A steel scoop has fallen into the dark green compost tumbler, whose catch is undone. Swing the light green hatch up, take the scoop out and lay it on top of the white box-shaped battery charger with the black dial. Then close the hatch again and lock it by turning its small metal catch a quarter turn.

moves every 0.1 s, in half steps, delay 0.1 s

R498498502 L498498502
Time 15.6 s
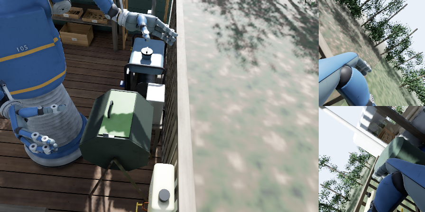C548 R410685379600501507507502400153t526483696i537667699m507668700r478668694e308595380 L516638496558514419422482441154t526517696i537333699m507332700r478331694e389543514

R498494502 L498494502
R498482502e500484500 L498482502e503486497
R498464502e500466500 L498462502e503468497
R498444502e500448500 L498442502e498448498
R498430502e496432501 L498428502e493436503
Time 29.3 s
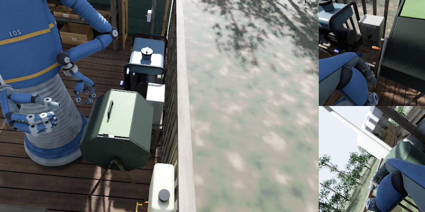C548 R411663380600503507507500400029t526547698i537603699m507603699r478604694e308573380 L398770489490586451429459442035t526456698i541395699m511395699r482436606e430699595

R524530522488498518500e505518495
R527534525485498519500e509520496
R529538527485496523500e505522495
R532542532482496525500e508526494
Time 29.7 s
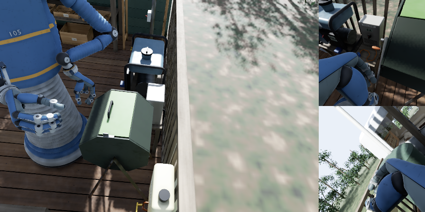C548 R414668383599512507508494400029t526547698i537603699m507603699r478604694e309576379 L398770489490586451429459442035t526456698i541395699m511395699r482436606e430699595

R535546537482494527500e508528494
R536548539479494528500e508532492
R537550543479492530500e506534491
R539552546476490532500e506534491
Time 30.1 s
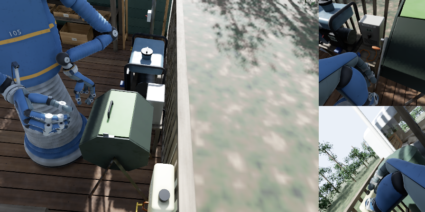C548 R420676388596526507511485402030t526547698i537603699m507603699r478604694e311580378 L398770489490586451429459442035t526456698i541395699m511395699r482436606e430699595

R538554550476488534500e506536491
R540554550476486534500e506538491
R539554554476484535500e504540491
R539554556474482535500e504542491
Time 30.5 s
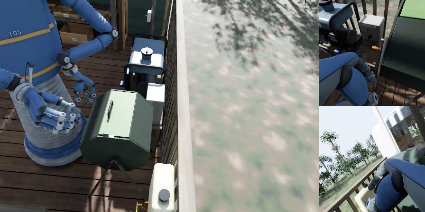C548 R426685395590543507519476405030t526547698i537603699m507603699r478604694e312585377 L398770489490586451429459442035t526456698i541395699m511395699r482436606e430699595

R536552559474480535500e506544493
R535550561474478535500e506546493
R535548563474476533500e506548493
R533544563474474533500e500548490
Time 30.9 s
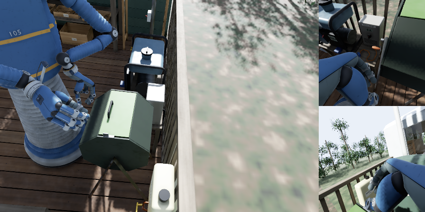C548 R431695404579561508534468412030t526547698i537603699m507603699r478604694e314592377 L398770489490586451429459442035t526456698i541395699m511395699r482436606e430699595

R531542564475474531500e504550493
R531536564475472529500e502550492
R529532564475470527500e500550492
R527526561476468525500e499550494
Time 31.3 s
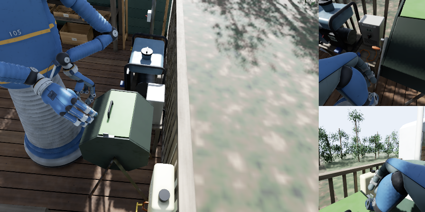C548 R436703414565575507551463422030t526547698i537603699m507603699r478604694e315599376 L398770489490586451429459442035t526456698i541395699m511395699r482436606e430699594

R525522561476468523500e496550491
R524518559477466521500e497548493
R524514557477466519500e495554493
R523508552478466516500e494550492
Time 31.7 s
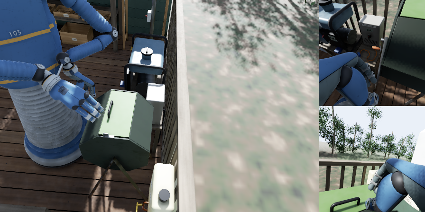C548 R440707423552585506568463437030t526547698i537603699m507603699r478604694e316605376 L398770489490586451429459442035t526456698i541395699m511395699r482436606e430699594

R522506550480468514500e495554495
R520500546481468512500e495548495
R519496543482468508500e491548494
R518494539482468506500e491542494
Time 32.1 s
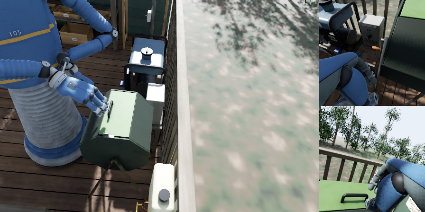C548 R444709431543590504581464455030t526547698i537603699m507603699r478604694e316612375 L398770489490586451429459442035t526456698i541395699m511395699r482436606e430699595

R519492535485470505500e489544493
R518492531485472503500e493540496
R516490528487474501500e491542496
R513486523488478499500e494538499
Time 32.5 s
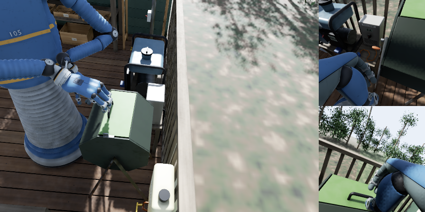C548 R447709437538593502589464472030t526547698i537603699m507603699r478604694e316617375 L398770489490586451429459442035t526456698i541395699m511395699r482436606e430699595

R512488521488480499500e494536499
R511488517488482499500e494532499
R511488517490482498500e494528499
R507492514492484498500e494526499
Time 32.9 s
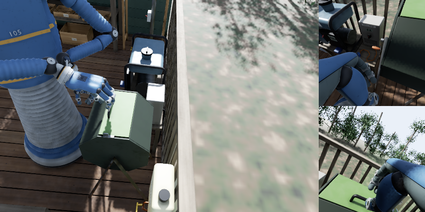C548 R449707440537593500592464485030t526547698i537603699m507603699r478604694e316621375 L398770489490586451429459442035t526456698i541395699m511395699r482436606e430699595

R508490510495488497500e494522499
R505492507496490499500e496516499
R503492505e496516499
R501494504498496500500
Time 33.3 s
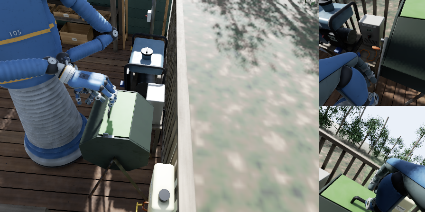C548 R451706442537593499593463494030t526547698i537603699m507603699r478604694e315624375 L398770489490586451429459442035t526456698i541395699m511395699r482436606e430699595

hold
R498498502
hold
hold
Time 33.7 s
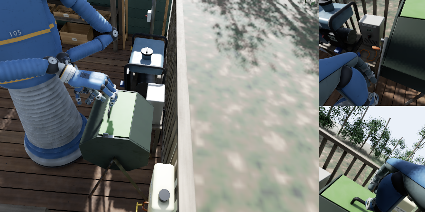C548 R451705443537593498593463496030t526547698i537603699m507603699r478604694e315625375 L398770489490586451429459442035t526456698i541395699m511395699r482436606e430699595

hold
hold
R496498499
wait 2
R500516500
R504536501
R505556503
R507564504e507556514
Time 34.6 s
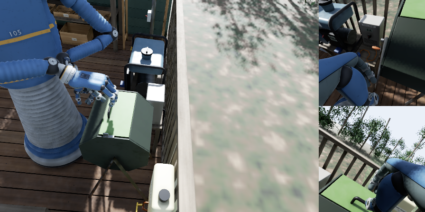C548 R451707442537593498593463496030t526547698i537603699m507603699r478604694e315626375 L398770489490586451429459442035t526456698i541395699m511395699r482436606e430699595

R508562502
R506554501
R504538501
hold
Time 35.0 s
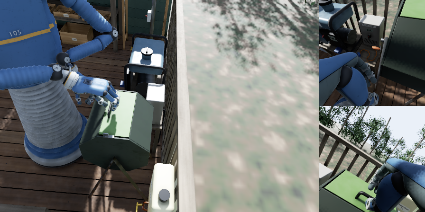C548 R453717443536593498593464496030t526547698i537603699m507603699r478604694e317633377 L398770489490586451429459442035t526456698i541395699m511395699r482436606e430699595

hold
hold
R496498499500500498500
hold
